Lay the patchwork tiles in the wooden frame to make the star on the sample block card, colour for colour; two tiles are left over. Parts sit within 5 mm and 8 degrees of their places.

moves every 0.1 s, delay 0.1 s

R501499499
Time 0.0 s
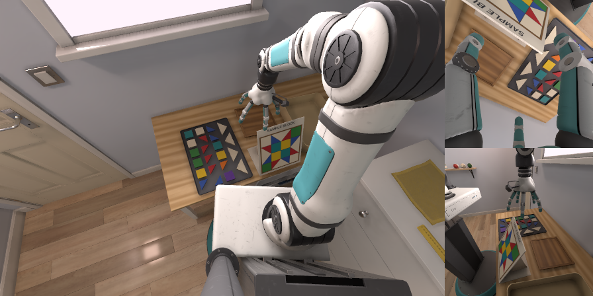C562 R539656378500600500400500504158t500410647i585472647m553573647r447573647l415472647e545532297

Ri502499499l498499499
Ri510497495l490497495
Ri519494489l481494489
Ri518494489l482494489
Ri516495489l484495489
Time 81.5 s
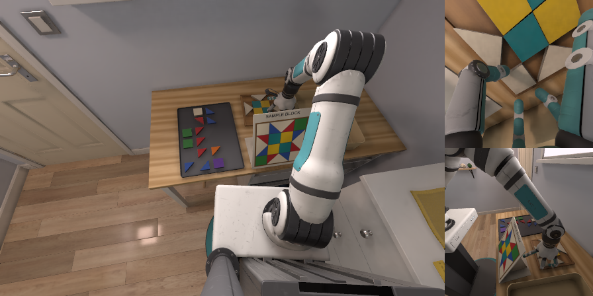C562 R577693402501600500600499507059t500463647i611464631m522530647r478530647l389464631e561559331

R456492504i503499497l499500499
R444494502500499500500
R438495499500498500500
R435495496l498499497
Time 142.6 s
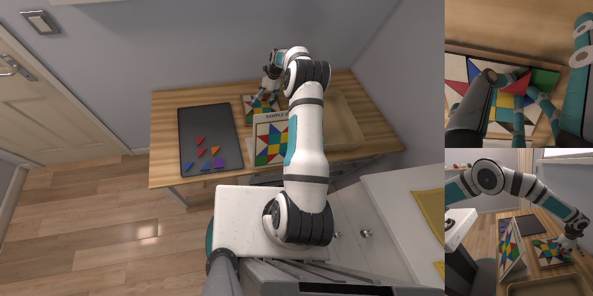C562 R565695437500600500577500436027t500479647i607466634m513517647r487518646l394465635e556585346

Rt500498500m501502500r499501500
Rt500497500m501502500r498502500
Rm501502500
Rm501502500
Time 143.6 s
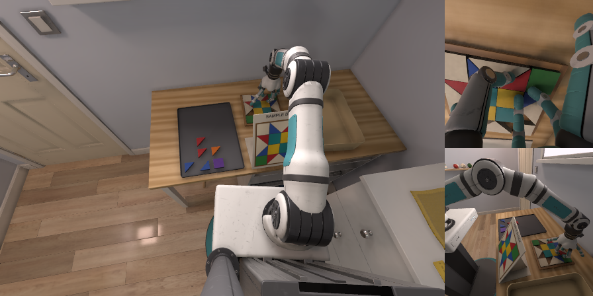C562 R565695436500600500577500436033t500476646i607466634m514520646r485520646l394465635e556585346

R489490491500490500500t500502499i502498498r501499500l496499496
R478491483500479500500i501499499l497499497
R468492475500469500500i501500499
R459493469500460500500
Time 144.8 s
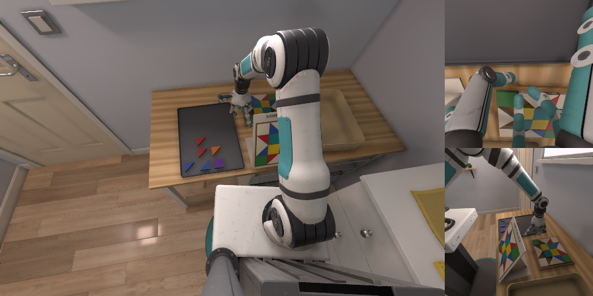C562 R519688403500600500567500575031t500477646i613464629m514519646r486519646l388463629e534557329

R452500463499452501500
R452501463499452501500
R452503463500453500500
R452503463500453500500
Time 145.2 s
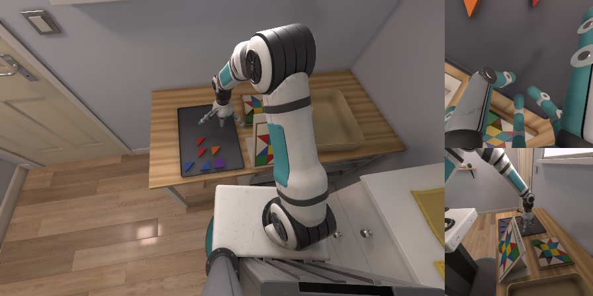C562 R498689388500600500501500600031t500477646i613464629m514519646r486519646l388463629e524552322

R453504464499453501500
R458505467499458501500
R464505472500464500500
R475506480500474500500
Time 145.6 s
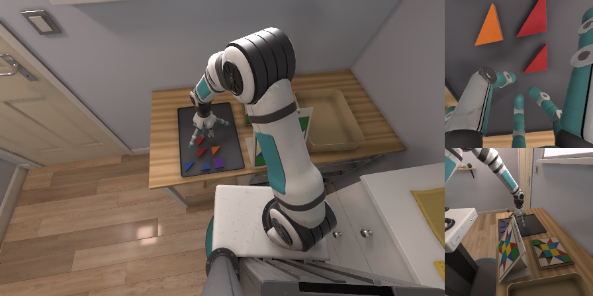C562 R478691373500600500438500579031t500477646i613464629m514519646r486519646l388463629e514551316

R486507488499485501500
R495505495499494501500
R499501498
hold
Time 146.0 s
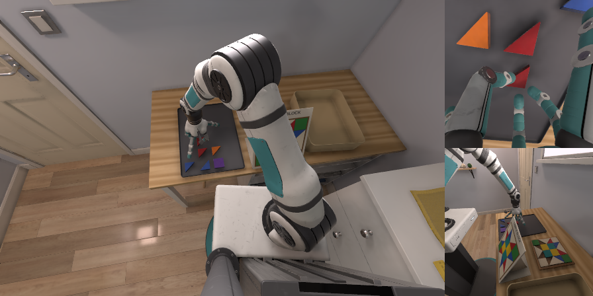C562 R470694368500600500420500559031t500477646i613464629m514519646r486519646l388463629e509553315

hold
R501502499
R501506499501502500500
R501508499
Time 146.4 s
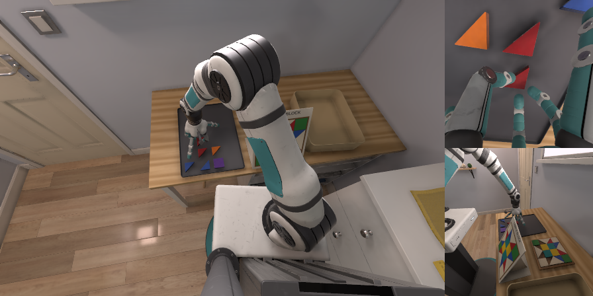C562 R470695367500600500420500560031t500477646i613464629m514519646r486519646l388463629e509553315

R501507499
R501505500
R501503500r501499500
R501501499t500503500m498497500r503496500
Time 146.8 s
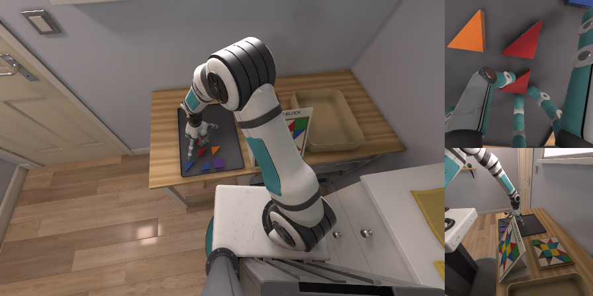C562 R470698368500600500421500561031t500477646i613464629m514519646r486519646l388463629e508555317

R501500499
Rt500503500r503496500
Rt500499500m500501500r500499500
Rt500501499i498500502m499500499r501499499l502501502
Ri496501503l503501503
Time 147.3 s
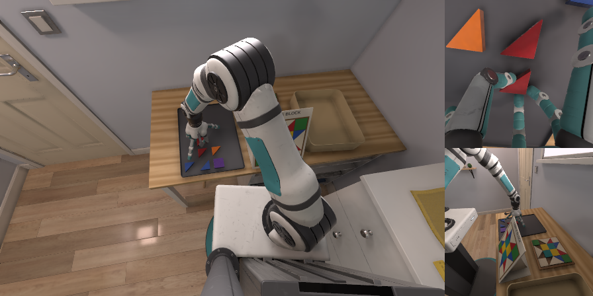C562 R470699368500600500421500561026t500479646i613464629m513517647r488517647l388463629e508555317

Ri496501504m499499500l504502504
hold
R501498499t500501500i498501502l501500500
R500495499i499500500
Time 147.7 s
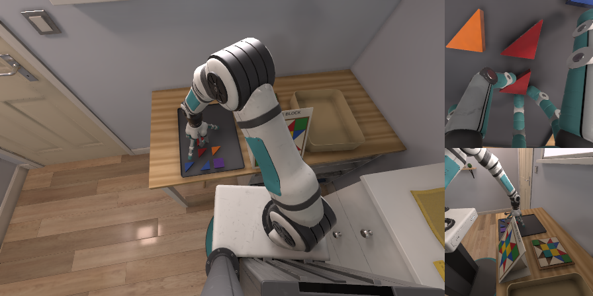C562 R470699368500600500421500561027t500479646i609464632m513518647r488517647l391465633e508555317

R500491499i500500499l501500500
R501487499i499500500l501501501
R504487500
R508489503
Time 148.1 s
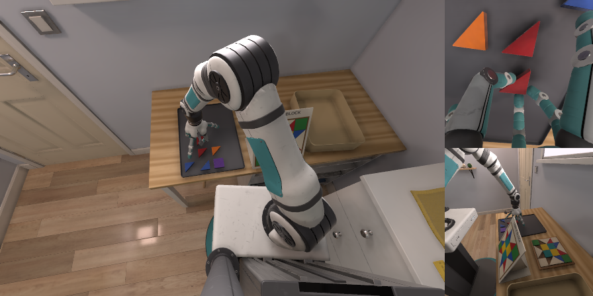C562 R470695368500600501421500561027t500478646i608465633m513518647r488517647l392465633e509554316

R518491507l501500501
R530493513499501500500
R541494517
R548495521500502500500m500498499
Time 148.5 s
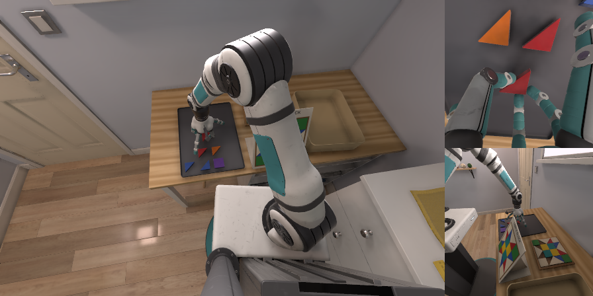C562 R480692372500600500421500561027t500478646i607465633m513518647r488517647l393465634e514551316

R552495523
R554496523501502500500
R554497523m499499499
R553498523500502499500m499500500
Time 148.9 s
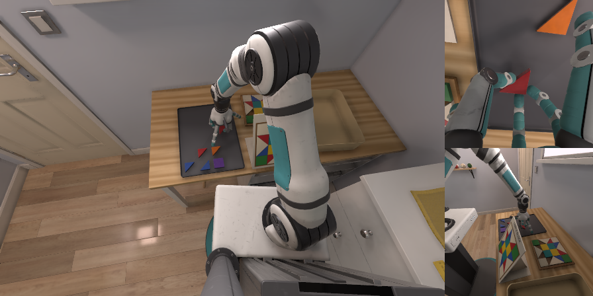C562 R499690381499600500422500563027t500478646i607465633m513517646r488517647l393465634e524549320

R553499523r500499500
R553500524500501499500
R553501524501502500500t500502499
R553502523m499499499
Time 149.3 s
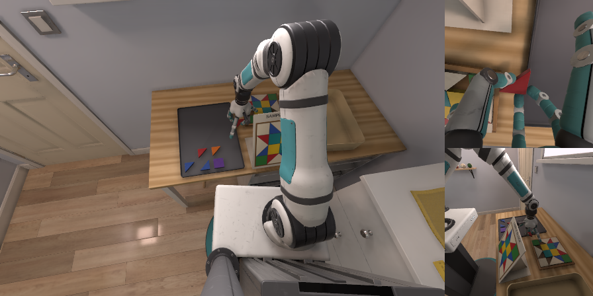C562 R524690392500600499424500565027t500478646i607465633m513517647r487517647l393465634e535551325

R550502521500501499500
R544502520500501499500r501498499
R534504515
R523505509501501500500
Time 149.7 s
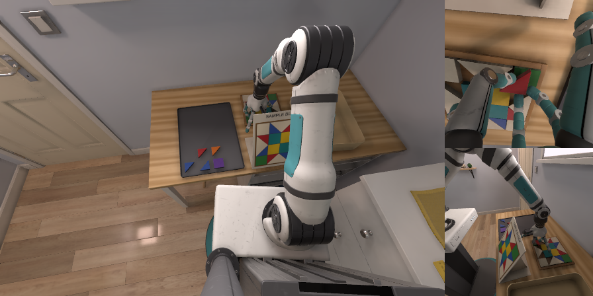C562 R544692401500600500425500566027t500479646i607465633m513517646r487517647l393465634e545555330

R512504504m500499500
R505502501
hold
hold
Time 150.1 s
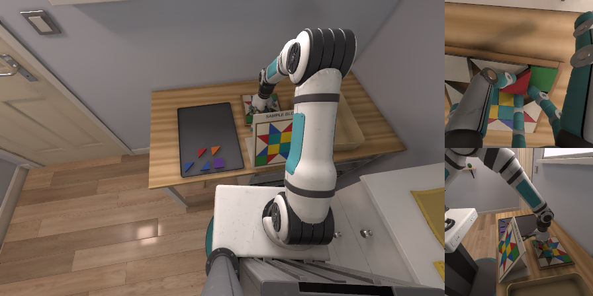C562 R549694403500600500426500567027t500479646i607465633m513517647r487517647l393465634e548558332

hold
R501499499498500497500
R501500500495500494500
R500502500494500493500
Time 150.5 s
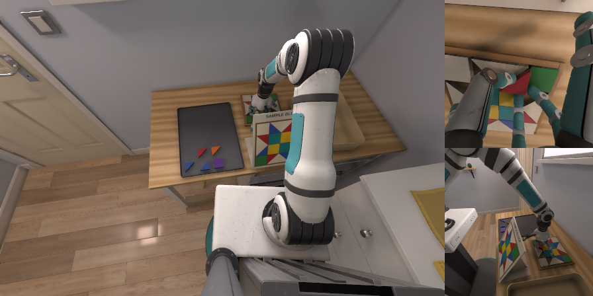C562 R549694403503600498426503567027t500479646i607465633m513517647r487517647l393465634e548558332

R500502500495500494500
R499501501
R498499502
R499500500502500502500
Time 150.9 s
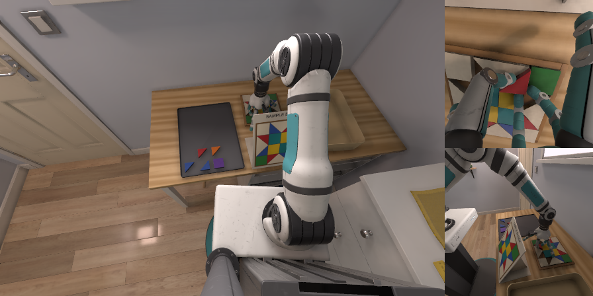C562 R549695404509599492426512566026t500479646i607465633m513517646r488516647l393465634e545562335

R501500498504500504500r502499500
R503500497505500506500
R504501497506500507500t500501500r501500500
hold
